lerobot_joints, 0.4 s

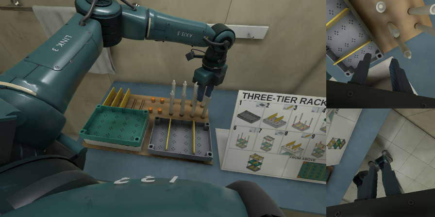R joints 131 72 -121 131 -76 88 -98, 330 -280 253, 1 0 -100, -43 -90 -1, 14. L joints 102 21 -110 78 -74 78 -63, 530 97 189, -1 0 -100, 90 -43 -1, 34. Torso joints 405. Base. Head 29 47. Camera 99 38 553, 60 33 -73, 48 -88 0
{"right_j1.pos": 130.6, "right_j2.pos": 71.5, "right_j3.pos": -121.2, "right_j4.pos": 130.9, "right_j5.pos": -76.2, "right_j6.pos": 87.6, "right_j7.pos": -98.5, "right_grip.pos": 13, "left_j1.pos": 102.2, "left_j2.pos": 20.8, "left_j3.pos": -109.9, "left_j4.pos": 77.5, "left_j5.pos": -74.4, "left_j6.pos": 77.9, "left_j7.pos": -62.5, "left_grip.pos": 31, "t1.pos": 405.1, "forward.pos": 0.0, "left.pos": 0.0, "turn_left.pos": 0.0, "pan.pos": 28.6, "tilt.pos": 46.9}

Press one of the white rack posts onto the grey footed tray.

{"right_j1.pos": 130.6, "right_j2.pos": 71.6, "right_j3.pos": -121.2, "right_j4.pos": 130.9, "right_j5.pos": -76.1, "right_j6.pos": 87.6, "right_j7.pos": -98.5, "right_grip.pos": 13, "left_j1.pos": 97.9, "left_j2.pos": 10.6, "left_j3.pos": -108.9, "left_j4.pos": 57.7, "left_j5.pos": -73.5, "left_j6.pos": 79.5, "left_j7.pos": -64.9, "left_grip.pos": 31, "t1.pos": 405.1, "forward.pos": 0.0, "left.pos": 0.0, "turn_left.pos": 0.0, "pan.pos": 28.6, "tilt.pos": 46.9}
